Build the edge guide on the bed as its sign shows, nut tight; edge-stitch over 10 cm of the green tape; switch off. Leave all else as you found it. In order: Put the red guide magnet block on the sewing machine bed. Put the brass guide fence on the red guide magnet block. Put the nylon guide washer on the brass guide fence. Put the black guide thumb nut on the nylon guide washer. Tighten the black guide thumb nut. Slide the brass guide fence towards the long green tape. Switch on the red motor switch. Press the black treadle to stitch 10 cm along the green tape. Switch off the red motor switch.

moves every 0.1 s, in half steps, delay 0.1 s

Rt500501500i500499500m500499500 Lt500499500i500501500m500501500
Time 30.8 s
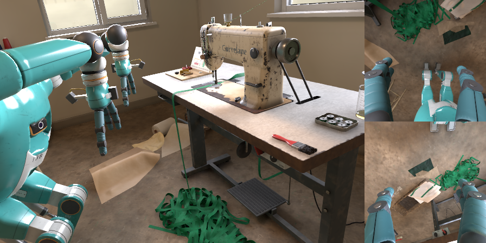C523 R444575415500600500495500600126t500425646i512574647m488574647e406522350 L439578506499600500504500400126t500575645i512426647m488426647e414531576

R502520517505494506500t500509500i500491500m500491500 L487508500491496509500t500491500i500509500m500509500
R506554542516482514500t500512500i500488500m500488500 L466520500477488525500t500488500i500512500m500512500
R506584564526474520500t500511500i500489500m500489500 L454524499465480536500t500489500i500511500m500511500
R503598575533472524500t500508499i500490499m500490499 L450520495458474540500t500491500i500511500m500511500
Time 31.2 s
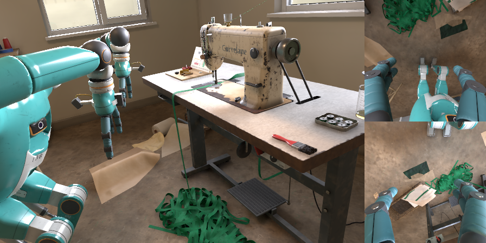C523 R445583421493599508487491599112t500435646i512564647m488564647e409524352 L434580506488599488510490401113t500566646i512436647m488436647e412533579

R495604581539474523500t500507500i500489500m500489500 L456508489451466541500t500493500i500511500m500511500
R486612586546476523500t500506500i500489500m500489500e542564521 L468496485446458539500t500494500i500511500m500511500
R480616587552480522500t500506500i500488500m500488500 L486484487444448536500t500494500i500511500m500511500
R475614587558486520500t500507500i500489500m500489500 L509476491442440532500t500494500i500504500m500504500
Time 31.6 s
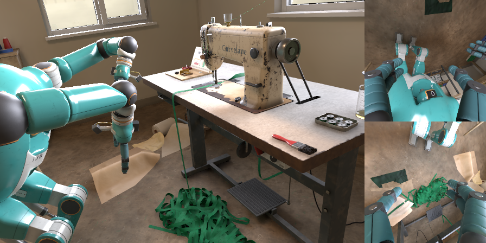C523 R442606440472590533473460587092t500443646i512552647m488552647e419536357 L426580502470580449543463417092t500557646i512448647m488448647e401540591

R471610583561496518500t500508500i500489500m500489500 L538470503444430527500t500493500i500504500m500504500
R471602574564506514500t500508500i500488500m500488500 L565468520448424518500t500492500i500503500m500503500
R474594559565514512500t500508500i500488500m500488500 L586470543455418510500t500497500i500506500m500506500
R477588543565524507500t500509500i500488500m500488500 L602476566461414502500i500502500m500502500
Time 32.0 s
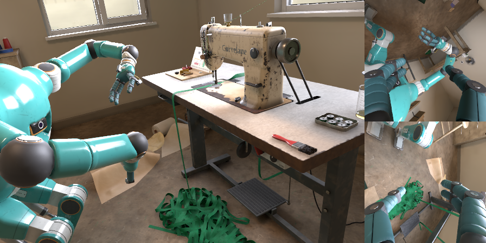C523 R437625456462567563478427564073t500450646i512540647m488540647e423559359 L434574502490552415578451461081t500550646i512453647m488453647e382540601

R484576522559532501500t500509500i500488500m500488500 L609480588470414495500t500498500
R493566499550538497500t500509500i500488500m500488500 L609484606481416490500t500492499i500506499m500506499
R496556479542540494500t500512500i500494500m500494500 L595486609489422488500t500499500i500501500m500501500
R497544468531538491500t500512500i500495500m500495500e406574467 L574488599496434488500t500500499i500499500m500499500
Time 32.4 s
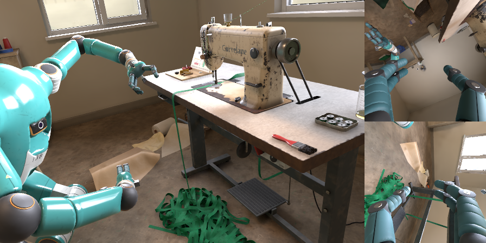C523 R434643461481530593490405528046t500462646i512525647m488525647e410586353 L460569523552531420579447531070t500545646i512458647m488458647e366534604

R498534461524534490500t500512500 L560486590501444488500t500502500i500496500m500496500
R495528460520532490500t500502499i500497499m500497499 L553484581501452488500
R491522457517530489500t500508498i500492498m500492498 L540486569501458493500
R492516454512526489500t500505500i500499500m500499500 L530484559500464496500
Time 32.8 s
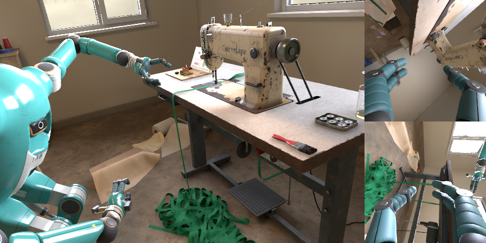C523 R434649453507514599489402514032t500472646i512521647m488521647e391600348 L474566543581526447557442559075t500547645i512455647m488455647e361532604

R490514455510524488500t500508498i500496499m500496499 L530484557500464496500
R489514452511526487500t500500501i500503501m500503501 L530482559500464496500
R479514430510536481500t500500501 L532480567497456499500
R469514401509548473500t500499501 L532474578494446501500
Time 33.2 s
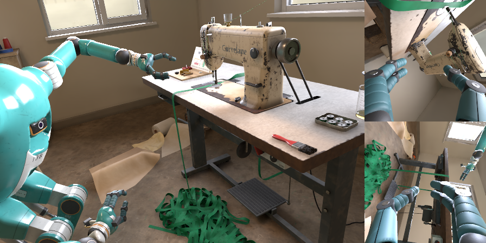C523 R432652442527504596482402509023t500478645i512519646m488519646e374606345 L480563556593523471537441572075t500546646i512455646m488455646e359535605

R455508379503556467500 L523478571490442507500
R443500369495560464500 L515488555484444517500
R430492361488564464500 L502502530479450529500
R414482351478568462500 L487516505475458538500
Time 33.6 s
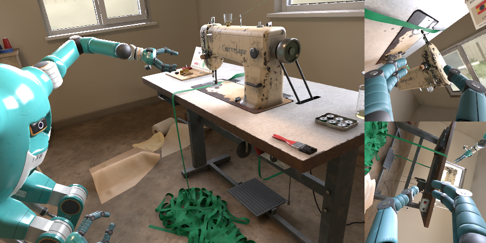C523 R425653419559495581467408519026t500478645i512521647m488521647e339608345 L485559570596529503513448585075t500546646i512455646m488455646e364534604

R397472344466570461500 L467528475471466549500
R381462345457572464500 L447534446469474557500
R372450353448570469500 L429534424471484562500
R365438363441568474500 L412528408474496567500
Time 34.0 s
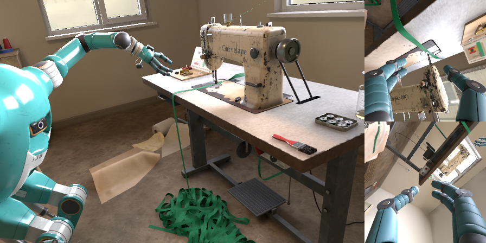C523 R400646381592490539466431564026t500478645i512521647m488521647e301599360 L476566564573566516504472596075t500546646i512455646m488455646e373532602

R365430379438564480500 L399516401477506568500e542478481
R363422393437558488500 L388502402483514567500e540472477
R371416412437552492500 L385490413488520563500
R382416428439548496500 L390482427492522558500
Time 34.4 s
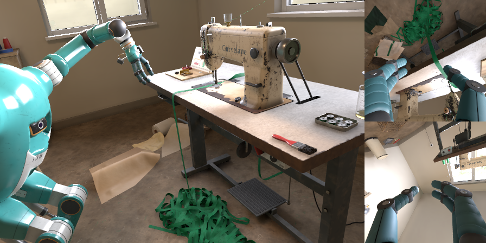C523 R371630354599489500497474596026t500478645i512521647m488521647e278583385 L452569543534594503519490598075t500546646i512454646m488454646e382528598

R414434452454534499500 L418482450494518544500
R459468478478516500500 L458490476
R493494495
hold
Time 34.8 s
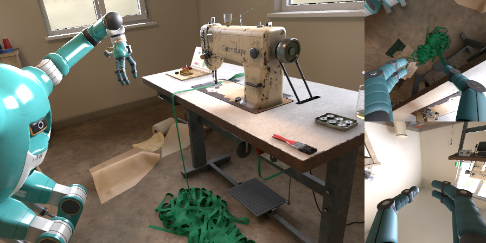C523 R356619345598487484516501599026t500478645i512521647m488521647e272575401 L437566535510599497530500595075t500546646i512454646m488454646e387525595

L503500501
hold
hold
hold
hold
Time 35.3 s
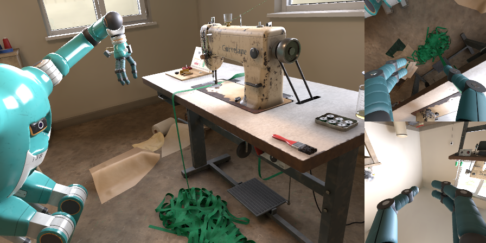C523 R356619345598487484516500599026t500478645i512521647m488521647e272575401 L437566535510599497530500595075t500546646i512454646m488454646e387525595

B502500503
B507499510
B515499522
B523498534
B531498544
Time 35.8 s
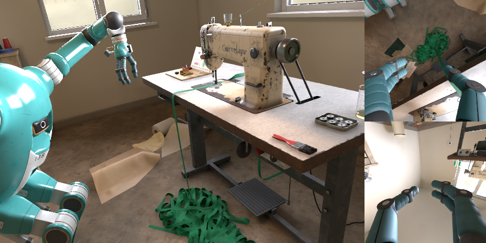C523 R363619346598486487513500599026t500478645i512521647m488521647e277575399 L438566538511599497527500596075t500546646i512454646m488454646e386525596

B538498554
B543498562
B547498569
B551499574
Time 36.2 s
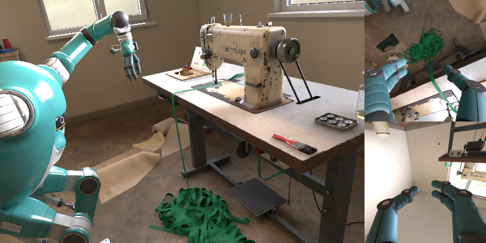C523 R396619353599487502498500600026t500478645i512521647m488521647e304575392 L441566554511599499512500599075t500546646i512454646m488454646e381525604

B553499577
R501500502 B555499580
B555498579
B553498577
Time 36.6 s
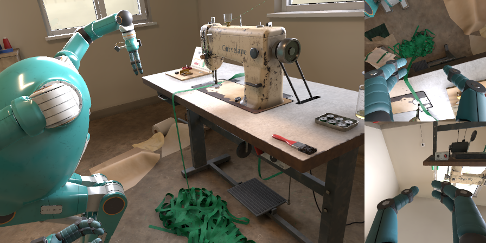C523 R443619373596487525475500597026t500478645i512521647m488521647e344575390 L441566579511599501489500599075t500546646i512454646m488454646e370525614

B550499573
B547499568
B542498562
B536498554
